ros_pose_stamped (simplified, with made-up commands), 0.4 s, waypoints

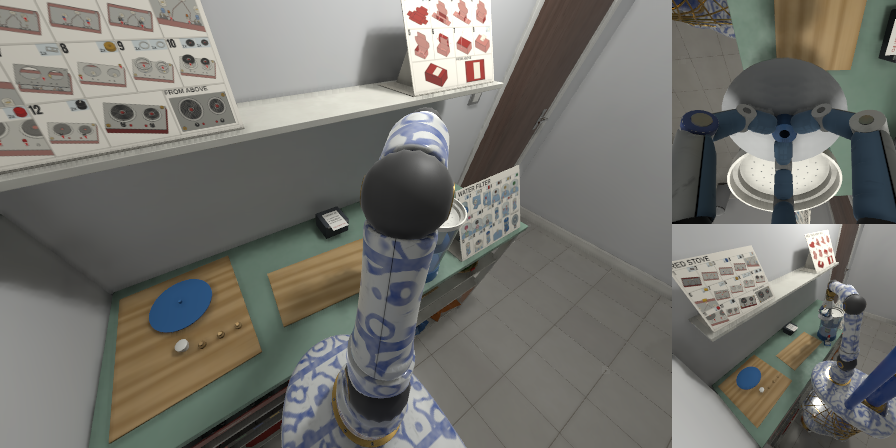R 351 -304 1189, 1 1 -100, 82 -57 0, 16, tips 0 -16 132, 14 8 132, -14 8 132. Base. Camera 11 110 1622, 63 -36 -69, -50 -87 0
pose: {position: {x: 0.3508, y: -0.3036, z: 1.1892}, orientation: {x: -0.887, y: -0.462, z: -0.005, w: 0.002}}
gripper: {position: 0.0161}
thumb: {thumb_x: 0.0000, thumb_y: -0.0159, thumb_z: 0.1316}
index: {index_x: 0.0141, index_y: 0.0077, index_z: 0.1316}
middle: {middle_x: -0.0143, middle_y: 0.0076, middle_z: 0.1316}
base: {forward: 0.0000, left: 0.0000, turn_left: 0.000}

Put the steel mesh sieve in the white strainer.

pose: {position: {x: 0.3423, y: -0.4262, z: 1.1889}, orientation: {x: -0.887, y: -0.462, z: 0.002, w: -0.003}}
gripper: {position: 0.0017}
thumb: {thumb_x: 0.0000, thumb_y: -0.0110, thumb_z: 0.1287}
index: {index_x: 0.0062, index_y: 0.0037, index_z: 0.1267}
middle: {middle_x: -0.0065, middle_y: 0.0037, middle_z: 0.1267}
base: {forward: -0.0002, left: 0.0000, turn_left: 0.000}
